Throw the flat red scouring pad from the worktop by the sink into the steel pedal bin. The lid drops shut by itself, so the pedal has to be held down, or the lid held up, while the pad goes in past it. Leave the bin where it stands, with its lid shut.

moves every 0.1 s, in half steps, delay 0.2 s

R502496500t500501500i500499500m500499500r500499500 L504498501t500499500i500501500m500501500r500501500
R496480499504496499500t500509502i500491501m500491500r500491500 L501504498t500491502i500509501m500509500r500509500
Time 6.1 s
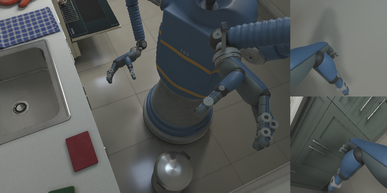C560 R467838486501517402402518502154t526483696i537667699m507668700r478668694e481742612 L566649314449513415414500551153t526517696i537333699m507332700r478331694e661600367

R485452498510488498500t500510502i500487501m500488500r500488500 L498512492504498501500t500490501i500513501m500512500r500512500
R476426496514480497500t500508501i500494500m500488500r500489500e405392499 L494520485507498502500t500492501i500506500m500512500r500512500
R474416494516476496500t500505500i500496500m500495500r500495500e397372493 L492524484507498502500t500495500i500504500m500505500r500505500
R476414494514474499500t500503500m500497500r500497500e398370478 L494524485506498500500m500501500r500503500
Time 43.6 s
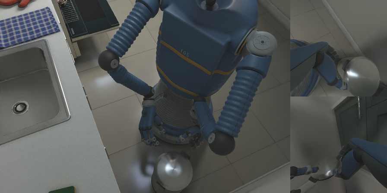C560 R533853377549565442445472421050t526537698i537613700m507613699r478614694e461733440 L579863375444565448425434498130t526503698i537347699m507347700r478346694e589736332

L500494500
hold
hold
hold
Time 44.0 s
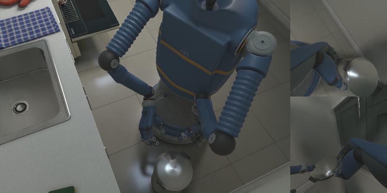C560 R533853377549566442445472421050t526537698i537613700m507613699r478614694e461733440 L581859377444564448425434498130t526503698i537347699m507347700r478346694e590736332

hold
R500498502
hold
R501498504
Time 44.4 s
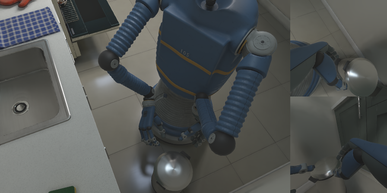C560 R533853377549566442445472421050t526537698i537613700m507613699r478614694e461733440 L581859377444564448425434498130t526503698i537347699m507347700r478346694e589736332

hold
hold
hold
hold
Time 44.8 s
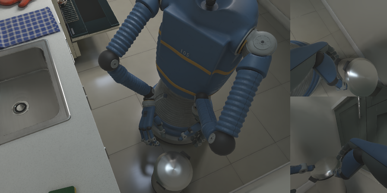C560 R533853377549566442445472421050t526537698i537613700m507613699r478614694e461733440 L581859376444564448425434498130t526503698i537347699m507347700r478346694e589736332

done
